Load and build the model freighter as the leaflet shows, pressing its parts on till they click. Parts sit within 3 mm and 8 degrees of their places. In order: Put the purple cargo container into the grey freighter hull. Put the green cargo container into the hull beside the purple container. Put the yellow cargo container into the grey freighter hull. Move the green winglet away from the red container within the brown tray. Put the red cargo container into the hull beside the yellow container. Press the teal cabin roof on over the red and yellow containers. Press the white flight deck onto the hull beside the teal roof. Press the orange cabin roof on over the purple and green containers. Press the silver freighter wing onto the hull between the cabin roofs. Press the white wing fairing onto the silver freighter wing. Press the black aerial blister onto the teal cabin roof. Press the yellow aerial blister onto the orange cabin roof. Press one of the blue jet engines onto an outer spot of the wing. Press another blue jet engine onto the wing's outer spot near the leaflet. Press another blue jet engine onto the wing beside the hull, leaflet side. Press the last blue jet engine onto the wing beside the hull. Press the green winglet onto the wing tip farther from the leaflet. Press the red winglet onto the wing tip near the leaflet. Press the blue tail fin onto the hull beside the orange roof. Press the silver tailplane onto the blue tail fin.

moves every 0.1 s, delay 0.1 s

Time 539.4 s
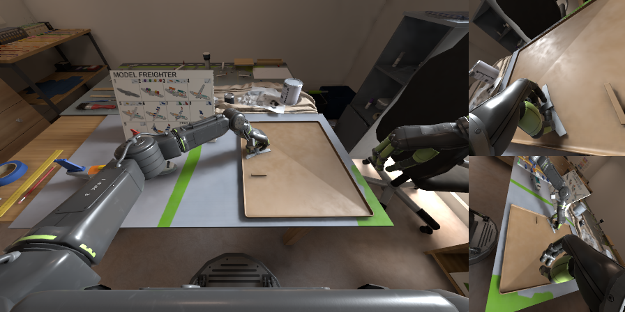C549 R600581313500600500413500549004t515537624i524556625m506556625r490541566l479539559e634553234 L525628366500600500408500461007t517469606i518436608m506456575r490460566l479461560e443573311 E500549

Li500505500
Lt500499500i500505500
Lt500497500i500503500
Lt501500500i500501499
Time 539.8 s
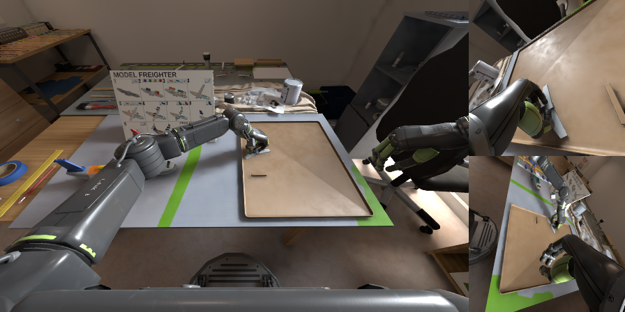C549 R600581313500600500413500549004t515537624i524556625m506556625r490541566l479539559e634553234 L525628366500600500408500461003t517467606i518442608m506456575r490460566l479461560e443573311 E500549

Lt501497498i501504497m500500498r500500499l500500498
Lm500500497r500500497
L499499499m500500497l501500497
L499495499t500496498i501505498m500500497r500500497
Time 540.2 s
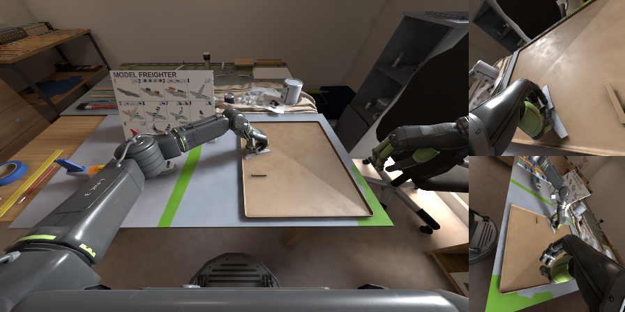C549 R600581313500600500413500549004t515537624i524556625m506556625r490541566l479539559e634553234 L525628366500600500408500461002t518467606i518442608m506456572r490460564l479461558e443573311 E500549

L499490499t500495498i501506498m500500497r500500497l501500497
L499482499m500500497
L500475499t500493497i501507497m500500497r500499497l500500498
L500465499i501508496m500500497l500499498
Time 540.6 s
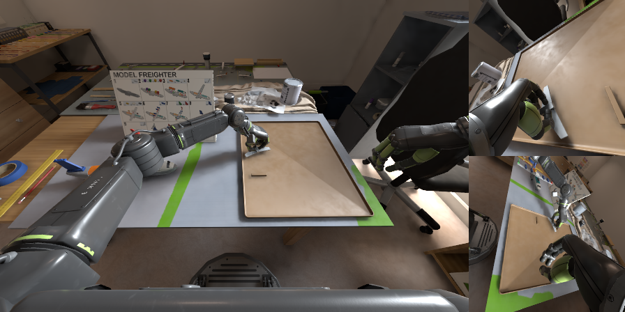C549 R600581313500600500413500549004t515537624i524556625m506556625r490541566l479539559e634553234 L525623366500600500408500461002t518467606i519442608m506456568r490460561l479461555e442571312 E500549

L499457499t501492496i502509495m500500497r500499498l500499498e498476505
L499453499e498474504
L499452499t501491496m500499498r500499498l500499498e501473504
L499454499
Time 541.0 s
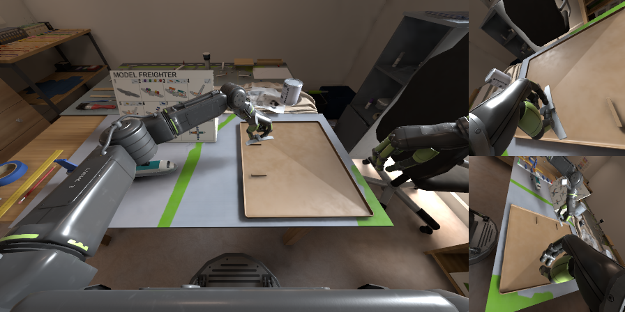C549 R600581313500600500413500549004t515537624i524556625m506556625r490541566l479539559e634553234 L525604366500600500408500461002t518467607i520442609m506456565r490459558l479460553e441562314 E500549

L499457499
L500465499m500500499r499499499l500499499
L499475499
L499487499
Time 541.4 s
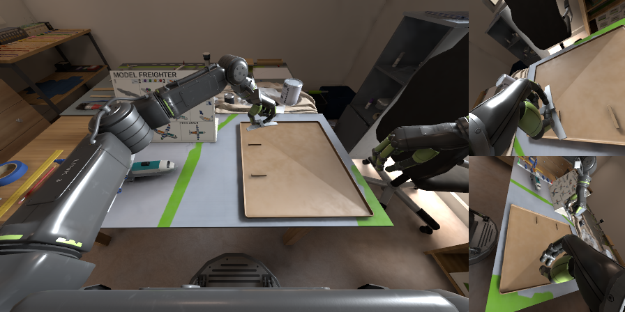C549 R600582313500600500413500549004t515537624i524556625m506556625r490541566l479539559e634553234 L525588366500600500408500461002t518466607i520442609m506455564r490458556l478458551e441553314 E500549

hold
hold
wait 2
B500502500
B501508500
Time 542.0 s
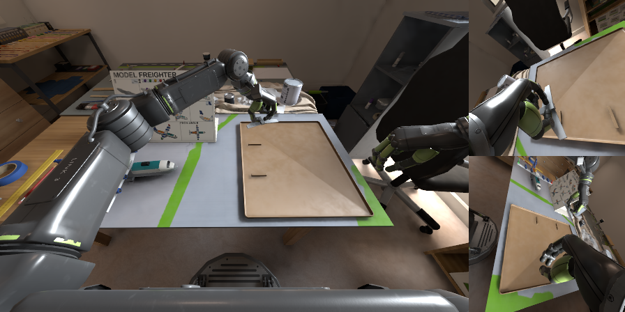C549 R600582313500600500413500549004t515537624i524556625m506556625r490541566l479539559e634553233 L525586366500600500408500461002t518466607i520442609m506455563r490458556l478458551e442551314 E500549

B502517499
B503526499
B505535499
B506543499
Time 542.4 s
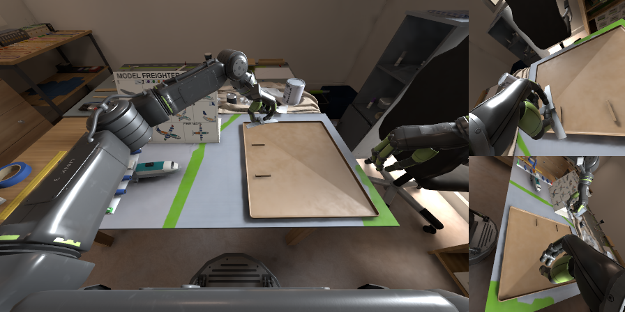C549 R599582313499600500413499549004t515537624i524556625m506556625r490541566l479539559e633553234 L524586366500600500408499461002t518466607i520442609m506455563r490458556l478458551e440552314 E500549

B506550499
B507555499
B508559499
B508563499
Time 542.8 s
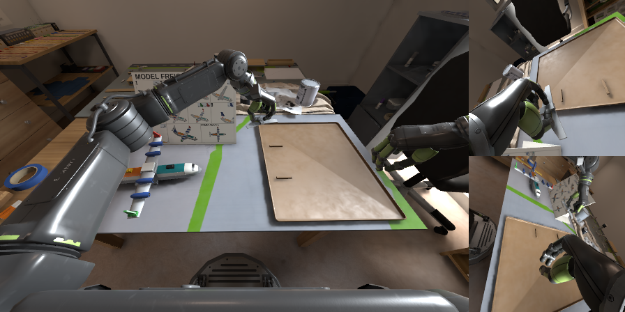C549 R599581313500600500413500549004t515537624i524556625m506556625r490541566l479539559e634553234 L524586366500600500408500461002t518466607i520442609m506455563r490458556l478458551e441552314 E500549

B508567498
B508568498
B509568498
B509566499
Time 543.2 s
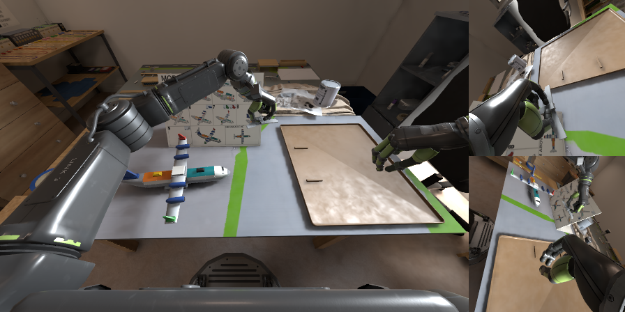C549 R600582313500600500413500549004t515537624i524556625m506556625r490541566l479539559e634553234 L525586366500600500408500461002t518466607i520442609m506455563r490458556l478458551e441551314 E500549

B508564499
B507561498
B507556498
B507550499
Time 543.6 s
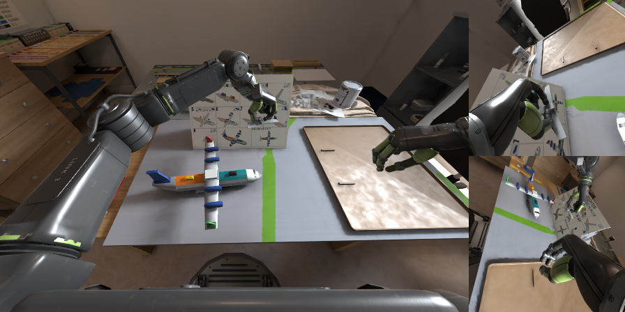C549 R600582313500600500413500549004t515537624i524556625m506556625r490541566l479539559e635553233 L525586366500600500408500461002t518466607i520442609m506455563r490458556l478458551e442551314 E500549

B506544499
B504537499
B503529499
B503520500
